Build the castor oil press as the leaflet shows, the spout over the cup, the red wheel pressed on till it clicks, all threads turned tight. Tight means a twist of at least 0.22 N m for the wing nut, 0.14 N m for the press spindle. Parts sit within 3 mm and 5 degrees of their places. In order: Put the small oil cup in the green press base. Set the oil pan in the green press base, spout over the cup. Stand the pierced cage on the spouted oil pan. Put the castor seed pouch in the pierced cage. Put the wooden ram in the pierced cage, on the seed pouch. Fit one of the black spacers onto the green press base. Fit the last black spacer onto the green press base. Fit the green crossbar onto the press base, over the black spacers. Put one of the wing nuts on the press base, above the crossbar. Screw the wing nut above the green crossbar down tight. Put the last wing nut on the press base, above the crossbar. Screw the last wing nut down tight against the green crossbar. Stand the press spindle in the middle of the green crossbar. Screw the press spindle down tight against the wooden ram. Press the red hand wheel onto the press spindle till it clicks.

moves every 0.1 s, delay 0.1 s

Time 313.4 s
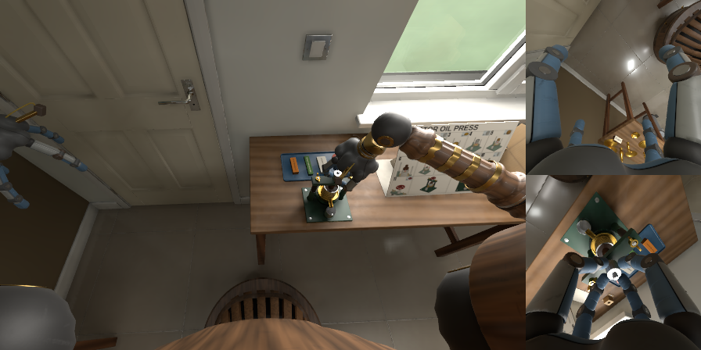C557 R566664358488597520496480598036t500471678i528499678m500527678r473499679e658606284 L343633342500600500600500506196t500610679i610500679m500390679r390500679e337604247

hold
Rm500502500r498500500
R500498499495500497500m500501500
R499497500489500493500r499500500
R498497502487501492500
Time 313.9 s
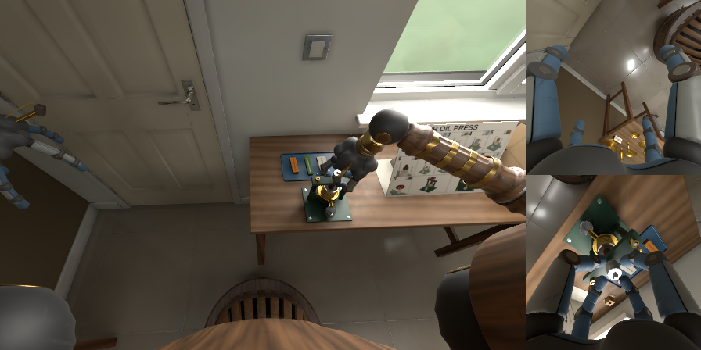C557 R565663358492599512495488599043t500468678i531500678m500531678r469500679e656603292 L343633342500600500600500506196t500610679i610500679m500390679r390500679e336604247

R498497502488500492500
R500497500492500495500
hold
hold
hold
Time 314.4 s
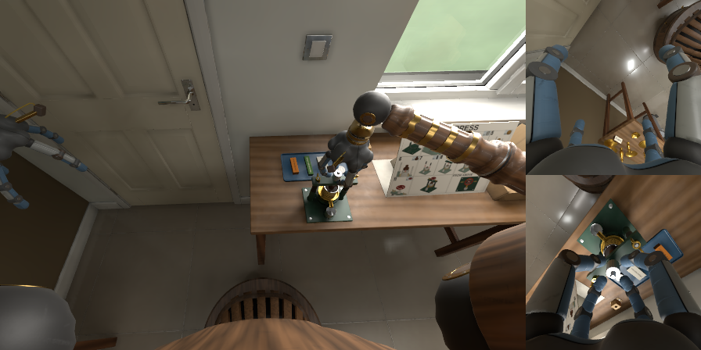C557 R565662358500600500495500600044t500468678i531500678m500531678r468500679e653600302 L343633342500600500600500506196t500610679i610500679m500390679r390500679e337604246

R501500502t500497500i504500500m500504500r496500500
R500500504t500491500i510500500m500510500r491500500
R500500504t500486500i515500500m500515500r486500500
R500500503t500486500i515500500m500515500r486500500
R501499503m500510500r490500500
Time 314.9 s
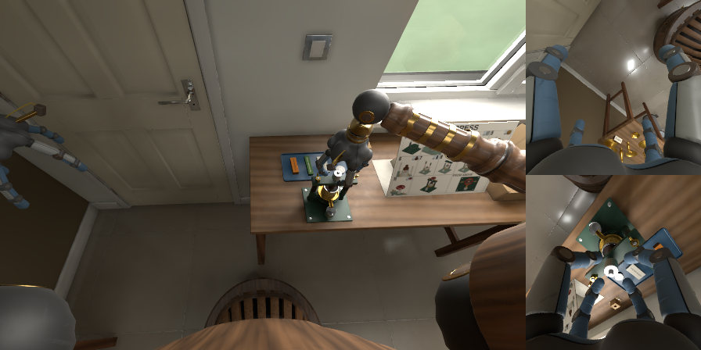C557 R565663360500600500495500600071t500454679i545500678m500545678r456500679e652600303 L343634342500600500600500505196t500610679i610500679m500390679r390500679e337604247

R501499503m500505500
R501500504m500502500
R501500504m500501500
R501500504
R500500503
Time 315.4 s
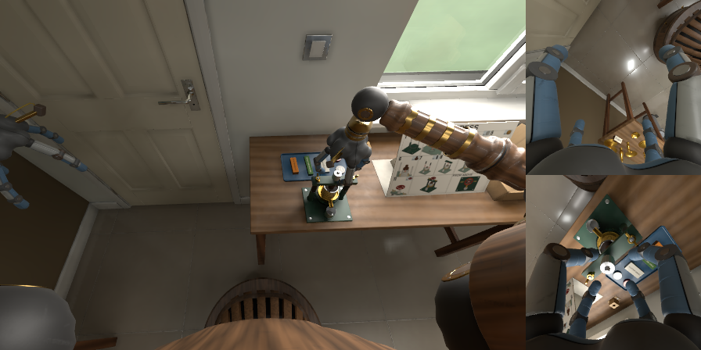C557 R565663363500600500495500600080t500451679i550500678m500550678r451500679e651600304 L343633342500600500600500506196t500610679i610500679m500390679r390500679e337604247

R500500503
R501499503e498496505
R501499504
R501500503
R500500501
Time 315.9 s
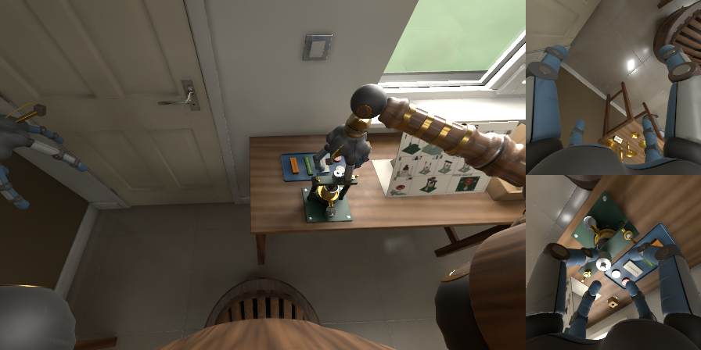C557 R565663365500600500496500600080t500450679i550500678m500550678r450500679e651599306 L343634342500600500600500506196t500610679i610500679m500390679r390500679e337604247

hold
hold
hold
R494500506
R488500512
R489500515t500502500m500500501
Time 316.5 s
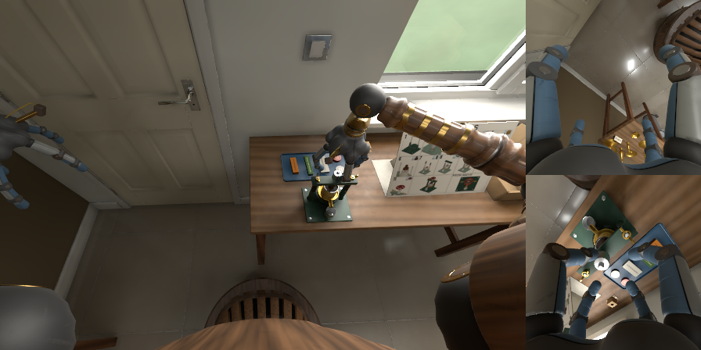C557 R563663367500600500495500600084t500446679i550500678m501550678r450500679e648599309 L343633342500600500600500506196t500610679i610500679m500390679r390500679e336604247

R495500517t500506499
R503500518t500509499
R511500516t500511498
R518500509t500509498
R522500502t500505499e508492493
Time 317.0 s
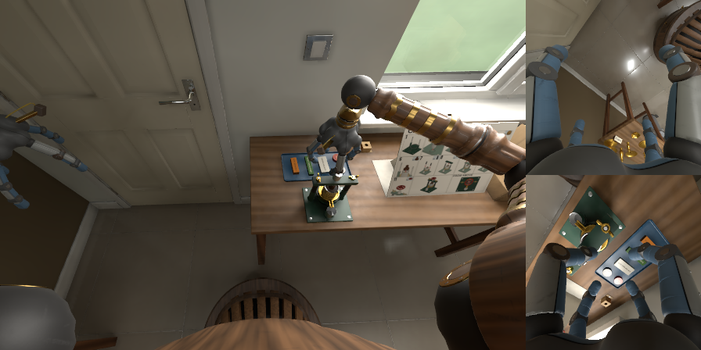C557 R562663375500600500497500600078t500453679i550500678m501550679r450500679e647599312 L343634342500600500600500506196t500610679i610500679m500390679r390500679e337604247

R519500494t500499500e509495490
R514500487t500497501
R506500483t500494501
R499500482t500492502
R491500483t500488503
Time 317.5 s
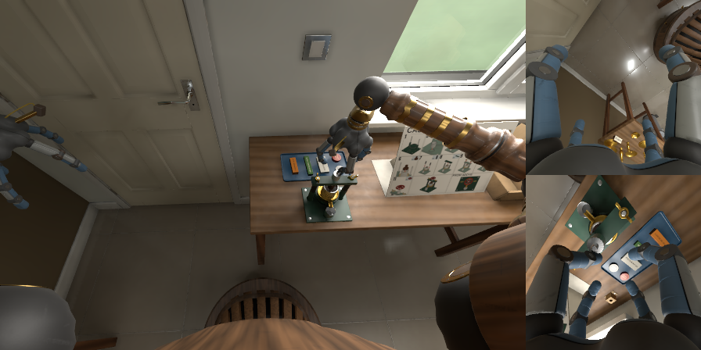C557 R569663371500600501495499600069t500461676i550500678m501550679r450500679e651598305 L343633342500600500600500506196t500610679i610500679m500390679r390500679e336604246

R483500485t500485504
R478500493t500485504
R475501501t500491502
R484501511t500499500
R492500515t500503500e491497515
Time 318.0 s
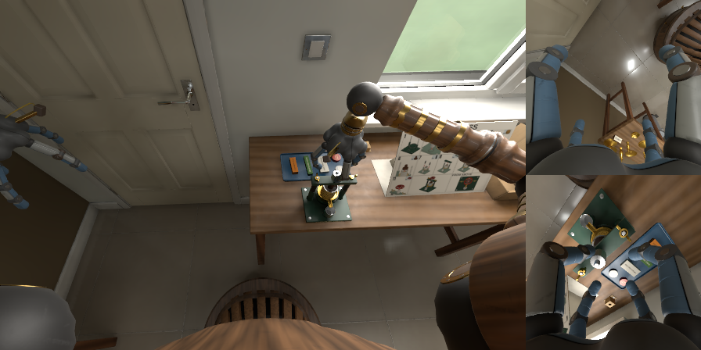C557 R562663369500600500495500600089t500442680i550500678m501550679r450500679e647600311 L343633342500600500600500506196t500610679i610500679m500390679r390500679e337604247

R502500515t500506499
R511499514t500508499
R518499510t500511498
R523500504t500510498
R523500495t500503499
